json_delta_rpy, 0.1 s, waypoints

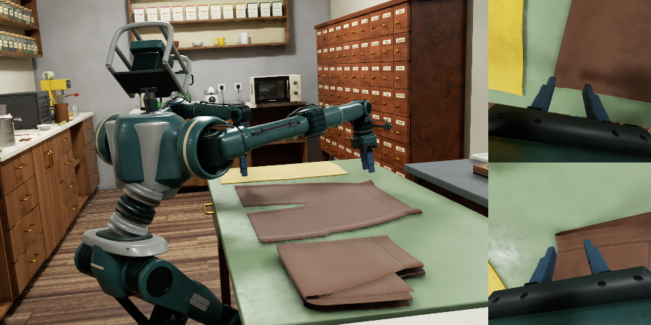R 631 -403 868, 10 -8 -99, -66 -75 0, 47. L 390 -35 867, 0 1 -100, -68 -74 -1, 46. Base. Camera -943 -1254 1238, 73 66 -18, 66 -75 -6

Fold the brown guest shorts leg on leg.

{"right": {"position": {"x": 0.4, "y": 0.9, "z": -3.6}, "rotation": {"roll": 0.0, "pitch": -0.3, "yaw": -0.2}}, "left": {"position": {"x": 1.3, "y": 0.2, "z": -7.2}, "rotation": {"roll": -0.2, "pitch": -0.1, "yaw": 0.0}, "grip": 0.41}, "base": {"forward": 0.2, "left": 0.1, "turn_left": 0.0}}
